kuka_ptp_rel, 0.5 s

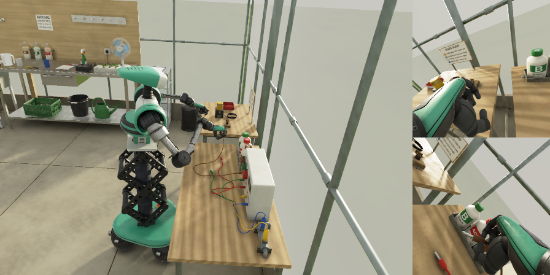R joints 38 24 -45 115 1 -79 36, 542 -54 175, 36 -10 -93, 92 23 33, 1, tips 18 35 105, 18 58 107, 6 45 63, -10 43 56, -22 41 51. L joints -7 76 6 133 40 -56 72, 474 285 204, 28 -25 -93, -93 -30 -20, 14, tips 18 -26 106, 17 -67 108, 7 -43 74, -10 -40 66, -22 -39 59. Torso joints 290. Base. Camera -21 -1800 1111, 22 86 -45, 97 -22 5

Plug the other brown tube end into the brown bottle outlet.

R: PTP_REL {A1 11.34, A2 13.92, A3 -3.75, A4 -7.30, A5 12.47, A6 23.90, A7 -32.57}
R: GRIP(0.3)
R: SET_thumb({thumb_x 0.2, thumb_y 3.7, thumb_z -4.6})
R: SET_index({index_x 1.0, index_y -3.1, index_z -4.2})
L: PTP_REL {A1 0.17, A2 0.05, A3 -0.19, A4 -0.05, A5 0.01, A6 0.02, A7 0.04}
